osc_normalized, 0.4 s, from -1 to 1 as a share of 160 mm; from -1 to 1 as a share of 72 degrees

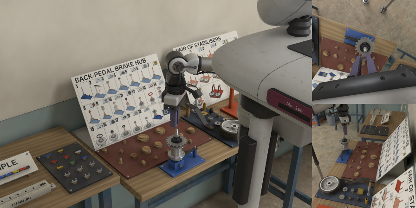R 619 11 181, -1 0 -100, -59 80 0, 16. Camera -442 791 948, 74 -49 -47, -55 -84 1

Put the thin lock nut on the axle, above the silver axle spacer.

[-0.060, 0.002, -0.055, 0.000, 0.000, 0.000, 0.80]
